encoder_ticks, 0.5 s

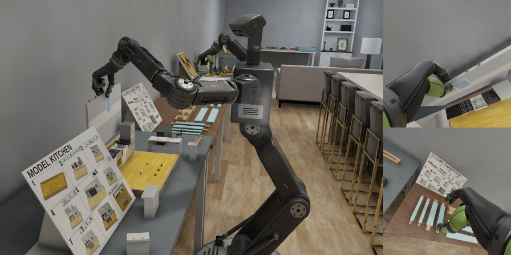R joints 115 106 -72 117 90 -95 18, 301 -498 316, 1 -1 -100, 98 -17 1, 67, tips 15 5 125, 24 88 126, 6 88 125, -10 40 66, -22 39 59. L joints 91 50 -62 83 69 -84 33, 597 304 304, 3 -7 -100, -100 -4 -2, 3, tips 15 -37 125, 24 -55 126, 6 -56 125, -10 -43 56, -22 -42 51. Torso joints 452. Base. Camera 32 1686 598, 14 -95 -28, -99 -16 4
3355,3258,1227,3375,3067,969,2255,67,15,5,125,24,88,126,6,88,125,-10,40,66,-22,39,59,3086,2617,1340,2995,2831,1090,2419,3,15,-37,125,24,-55,126,6,-56,125,-10,-43,56,-22,-42,51,452,0,0,2048

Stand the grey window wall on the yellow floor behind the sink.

3356,3257,1230,3373,3068,966,2255,68,15,5,125,24,88,126,6,88,125,-10,40,65,-21,39,59,2978,2664,1341,3054,2815,1184,2450,0,18,-54,119,22,-45,123,6,-48,121,-10,-43,56,-21,-41,52,452,0,0,2048
